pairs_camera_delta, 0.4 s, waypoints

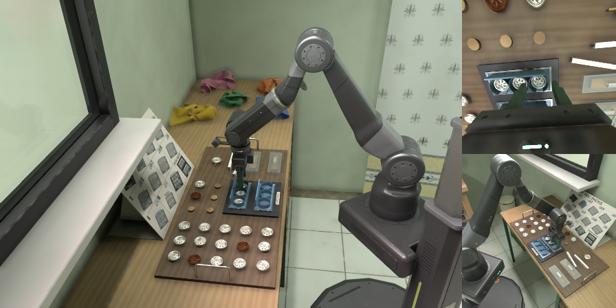R 39 89 1491, 5 84 53, 16 -53 83, 52. Base. Camera 938, -5 -84 -53

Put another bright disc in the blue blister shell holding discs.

position x=-51 y=-24 z=-2 rotation rx=+0.1 ry=+0.0 rz=+0.0 | base forward=+0 left=+0 turn_left=+0.0
